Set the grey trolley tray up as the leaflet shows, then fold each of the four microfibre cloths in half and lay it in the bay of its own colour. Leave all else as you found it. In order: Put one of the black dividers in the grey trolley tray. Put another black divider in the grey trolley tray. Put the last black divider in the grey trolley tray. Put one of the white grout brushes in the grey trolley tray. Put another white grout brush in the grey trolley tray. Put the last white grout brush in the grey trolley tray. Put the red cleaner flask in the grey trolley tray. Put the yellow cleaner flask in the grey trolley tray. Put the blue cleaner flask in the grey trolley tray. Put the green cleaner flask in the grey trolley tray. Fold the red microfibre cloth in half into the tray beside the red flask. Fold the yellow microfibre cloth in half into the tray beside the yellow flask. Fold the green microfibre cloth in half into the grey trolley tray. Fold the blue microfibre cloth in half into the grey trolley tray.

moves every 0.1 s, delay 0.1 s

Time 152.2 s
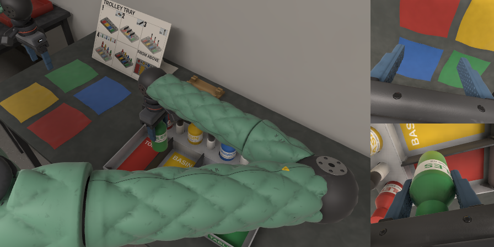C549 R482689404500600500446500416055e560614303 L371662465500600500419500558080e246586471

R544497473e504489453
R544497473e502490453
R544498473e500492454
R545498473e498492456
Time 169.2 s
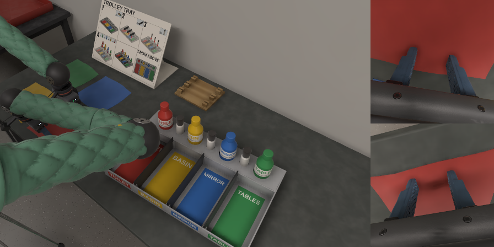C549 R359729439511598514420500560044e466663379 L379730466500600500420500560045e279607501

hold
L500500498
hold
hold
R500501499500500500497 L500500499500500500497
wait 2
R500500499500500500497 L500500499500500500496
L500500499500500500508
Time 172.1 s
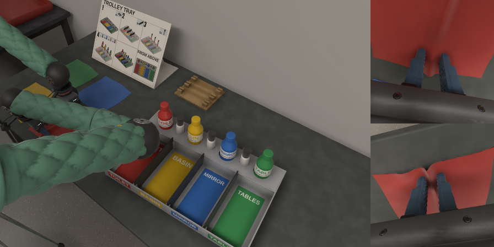C549 R359729439511598514420500560013e466663379 L379730466500600499420500560020e279607501

R500500498500500500497 L500500499500500500497
hold
R500500499500500500497 L500500499501500500497
hold
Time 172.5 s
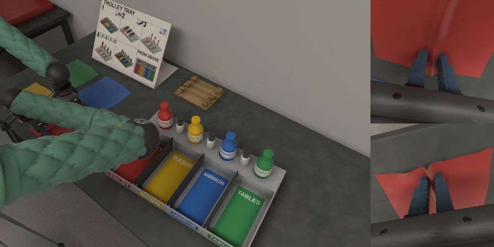C549 R359729439511598514420500560005e466663379 L379730466500600499420500560015e279607501

R500500498500500500497 L500500499500500500497
hold
L500500499500500500497
hold
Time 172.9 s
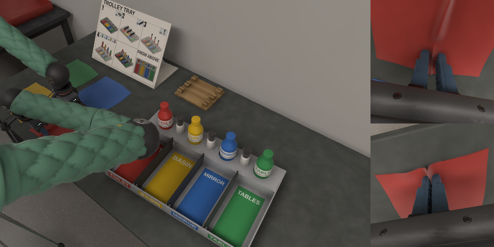C549 R359729439511598514420500560002e466663379 L379730466500600499420500560008e279608501

L500500499501500500497
R500500498500500500508
hold
L500500499500500500500
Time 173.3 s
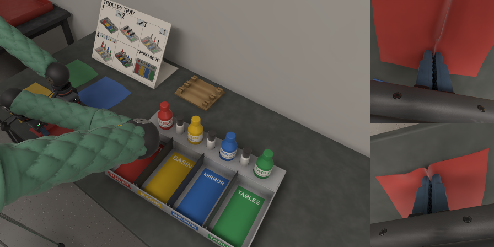C549 R359729439511598514420500560003e466663379 L379729466500600500420500560003e279608501

hold
hold
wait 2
R500498499500500500506 L500497499500500500497
R500494499 L500494499
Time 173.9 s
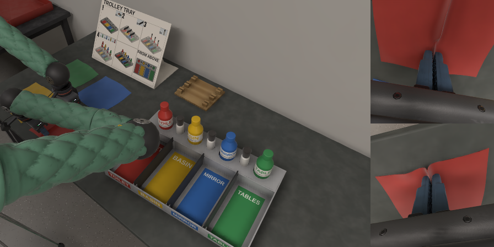C549 R359729439511598514420500560003e466663379 L379729466500600499420500560002e278607501

R500490498 L500490499
R500487498 L500487498501500500506
R500486498 L500485498
R500485498e502492505 L500485499
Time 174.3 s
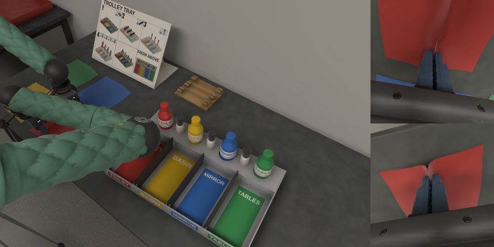C549 R359725439511598514420500560002e467662380 L379725466500600500420500560003e277605501

R500484499 L501484499
R500482500 L501482499e500490501
R500480499 L500480498
R500479498 L500479499
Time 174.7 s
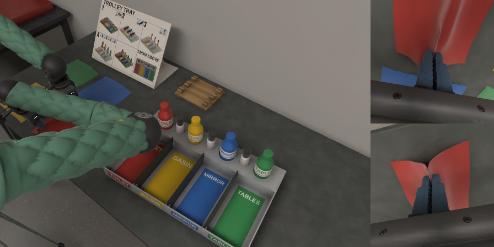C549 R359718439511598514420500560002e468659382 L379718466500600500420500560003e275601501

R500480499 L500480498
R500480499 L500480498
R500479499e502490505 L500480499
R500480499e502490505 L500480499
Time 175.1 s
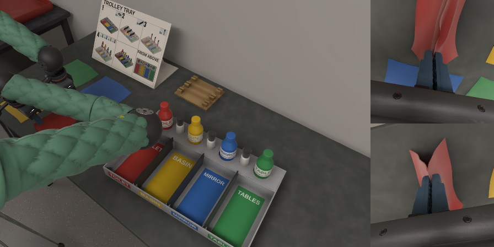C549 R359709439511598514420500560002e469655383 L379710466500600500420500560003e273598501

R500484499e501492504 L500483498
R500488498 L500487498
R500492499
L500497499
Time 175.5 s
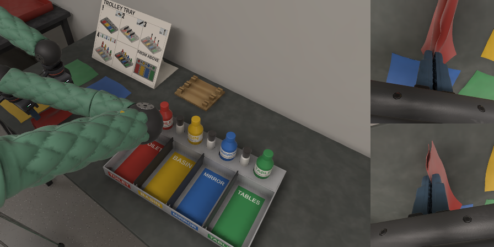C549 R359704439511598514420500560002e469653385 L379705466500600500420500560003e272595501

hold
hold
R500499498
hold
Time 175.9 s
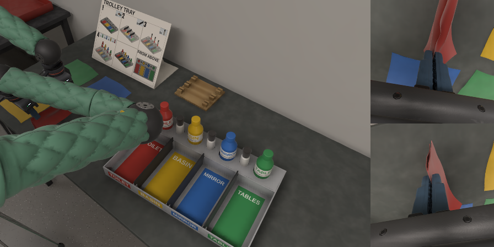C549 R359704439511598514420500560002e469653385 L379705466500600500420500560003e271595501

hold
hold
hold
hold
